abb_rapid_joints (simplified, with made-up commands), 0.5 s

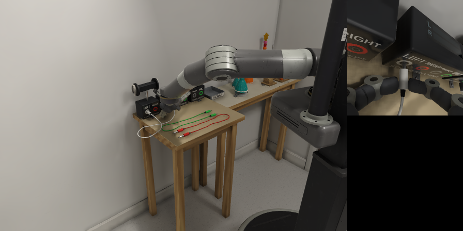R joints -81 81 -50 80 -12 24 128, 671 413 36, 75 -22 -62, 26 -76 59, 11, tips 0 -21 158, 30 124 157, 0 13 160, -30 125 156. Torso joints 790. Camera -629 768 703, 85 -24 -47, -29 -96 -4
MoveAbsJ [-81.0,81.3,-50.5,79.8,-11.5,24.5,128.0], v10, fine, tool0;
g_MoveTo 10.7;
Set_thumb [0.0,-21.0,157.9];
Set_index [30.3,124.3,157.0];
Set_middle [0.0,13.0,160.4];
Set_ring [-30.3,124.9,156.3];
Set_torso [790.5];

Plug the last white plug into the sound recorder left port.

MoveAbsJ [-80.4,81.5,-50.4,78.8,-11.6,24.9,127.6], v10, fine, tool0;
g_MoveTo 0.0;
Set_thumb [0.0,3.7,143.6];
Set_index [30.3,110.1,168.1];
Set_middle [0.0,-18.9,135.8];
Set_ring [-30.3,111.6,167.1];
